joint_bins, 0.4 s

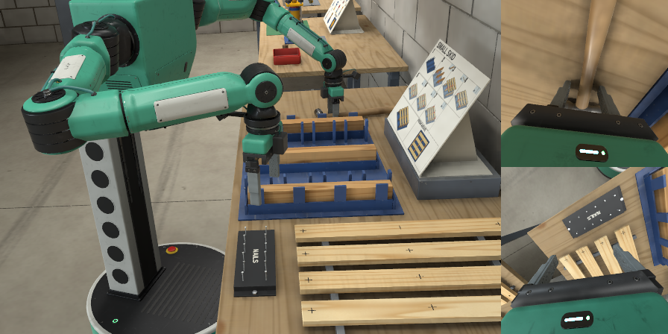R joints 78 69 -76 102 -94 94 -147, 556 -432 234, 0 0 -100, 0 100 0, 110. L joints 66 74 -95 95 80 -63 -129, 500 517 13, 0 0 -100, 47 -88 0, 54. Torso joints 648. Base. Camera 874 -1326 749, -32 83 -45, 94 33 -6

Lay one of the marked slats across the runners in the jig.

128 128 128 128 128 128 128 255 128 128 128 128 128 128 128 43 128 128 128 128
